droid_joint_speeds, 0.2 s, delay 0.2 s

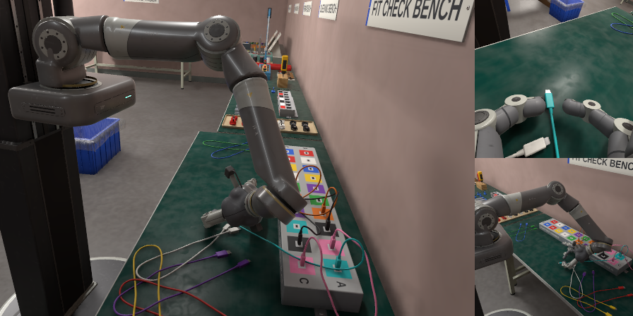R joints -10 82 -40 78 -80 -125 116, 480 -6 773, -60 57 -56, 60 79 16, 22, tips 0 -23 158, 30 125 157, 0 22 160, -30 125 156. Torso joints 786. Base. Camera 689 -799 1280, -20 90 -39, 97 24 6

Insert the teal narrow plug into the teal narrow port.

[0.01, 0.03, 0.01, -0.03, 0.00, 0.01, 0.00, 0.86, 0.000, 0.000, 0.000, 0.000, 0.000, 0.000, 0.000, 0.000, 0.000, 0.000, 0.000, 0.000, 0.000, 0.000, 0.000, 0.00]
